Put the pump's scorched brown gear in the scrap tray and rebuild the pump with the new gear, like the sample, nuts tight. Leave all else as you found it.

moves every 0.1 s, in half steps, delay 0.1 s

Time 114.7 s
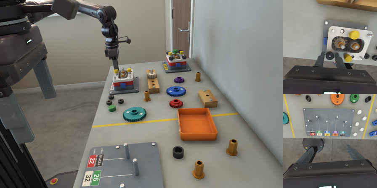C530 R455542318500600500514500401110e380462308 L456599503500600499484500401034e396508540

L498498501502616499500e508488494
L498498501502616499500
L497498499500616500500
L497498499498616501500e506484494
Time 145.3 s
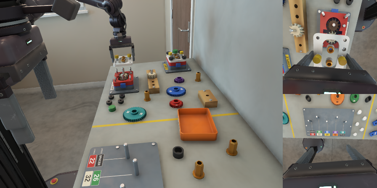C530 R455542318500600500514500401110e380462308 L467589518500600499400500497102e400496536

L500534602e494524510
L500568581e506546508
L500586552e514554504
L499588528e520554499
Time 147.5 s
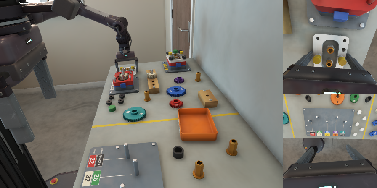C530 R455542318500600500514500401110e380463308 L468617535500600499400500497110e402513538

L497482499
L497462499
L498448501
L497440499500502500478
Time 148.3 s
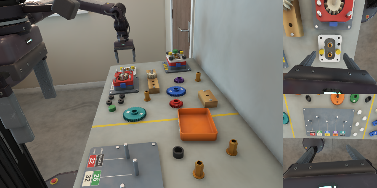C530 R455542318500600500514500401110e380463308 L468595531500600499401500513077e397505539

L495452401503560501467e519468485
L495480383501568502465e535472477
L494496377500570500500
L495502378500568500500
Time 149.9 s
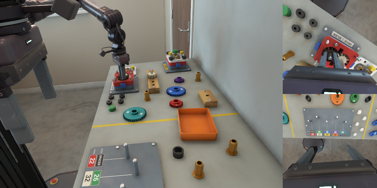C530 R455542317500600500514500401110e380462308 L466602484500600500455500589011e415503527

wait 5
L499498503
hold
hold
L499478503
L499456503
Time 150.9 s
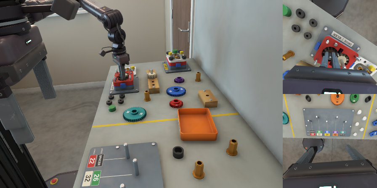C530 R455542317500600500514500401110e380462308 L466602484500600500455500589011e414502528

L500440500
L502430499
L506422490501502497500e498450483
L518418475503508496500e508438468
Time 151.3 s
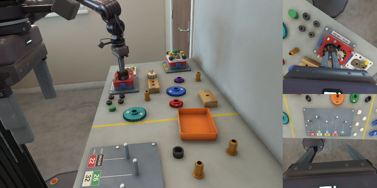C530 R455542318500600500514500401110e380462308 L468586483501600500455501589011e412494527

L543438444504514491500e535454446
L565466414506520486500
L578486400508526480500
L580496399508532477500
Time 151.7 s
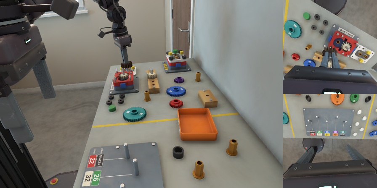C530 R455542318500600500514500401110e380462308 L479577469509600503466500594011e422487513

L580498399506536472500
L580496399502538470500
L579494397501540468500
L581494396498542467500
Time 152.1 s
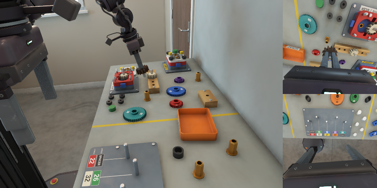C530 R455542317500600500514500401110e380462308 L497577446529596502494500600011e431488497

L583496395496544466500
L583496395494544467500
L580494394492542468500
L579494393490540469500
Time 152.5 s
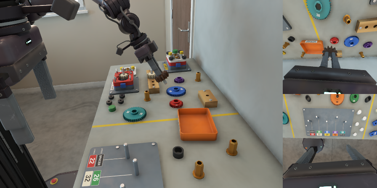C530 R455542317500600500514500401110e380462308 L518576419551584484530500595011e436493485

L576504396488536473500
L571518404487534475500e517556434
L554548426489528479500
L534572453491522482500
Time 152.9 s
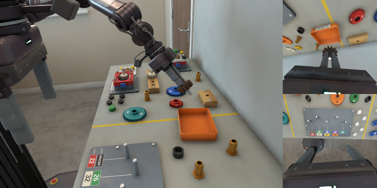C530 R455542317500600500514500401110e380462308 L532579399558574465551500586011e440505471

L517574480491516487500
L505558497494510492500
L498532505497506495500
L496510505499502498500
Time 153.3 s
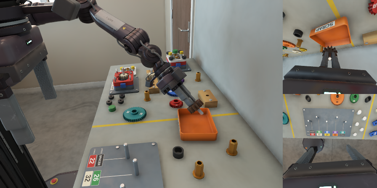C530 R455542318500600500514500401110e380462308 L536594394559567456560500580011e441516469

hold
L496498502
hold
hold
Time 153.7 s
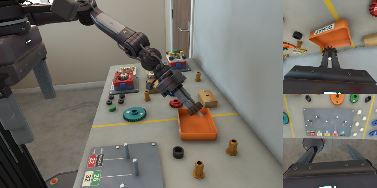C530 R455542317500600500514500401110e380462308 L536595394559567455560500580011e441516469

hold
hold
L496496505
hold
hold
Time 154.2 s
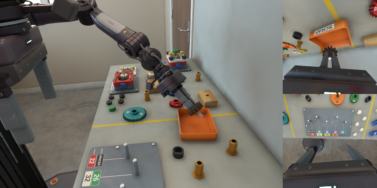C530 R455542317500600500514500401110e380462308 L536594394559567455560500580011e441516470

hold
L499520503
L502542504
L502546504e496554484
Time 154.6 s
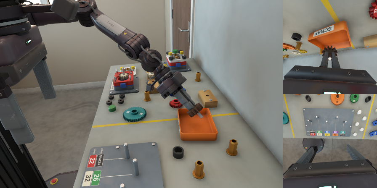C530 R455542317500600500514500401110e380462308 L536599395559567455560500580011e441520468

L499538503e495548487
L496530505e495532487
L496518502499500498519e496520484
L496508502
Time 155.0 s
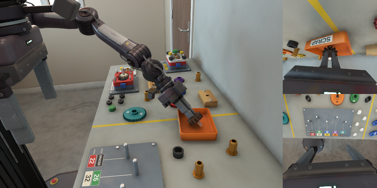C530 R455542317500600500514500401110e380462308 L537607395559567455560500580011e440527467

hold
hold
hold
hold
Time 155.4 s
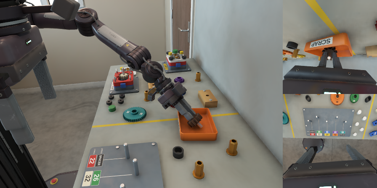C530 R455542317500600500514500401110e380462308 L537607395559567455560500580030e440527466

hold
hold
hold
L481478515
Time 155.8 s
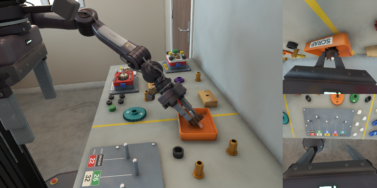C530 R455542317500600500514500401110e380462308 L537607395559567455560500580030e440527467

L465456528501500502503
L473432530502498504500
L484418526503494505504
L485418549507488510500
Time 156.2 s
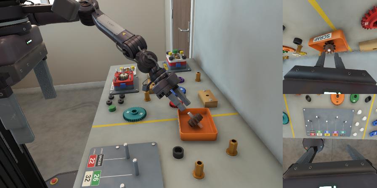C530 R455542318500600500514500401110e380462308 L532594400559569457559500581034e441514478

L477430580510484515500
L471458608513480520500
L467488626514476527503
L464502630513472529500e486468534
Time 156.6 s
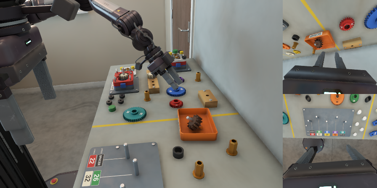C530 R455542317500600500514500401110e380462308 L526585422553580473546500589037e437502490

L462504629514468531500
L461504627513468534500
L461504627512468535503
L460502630508468536500
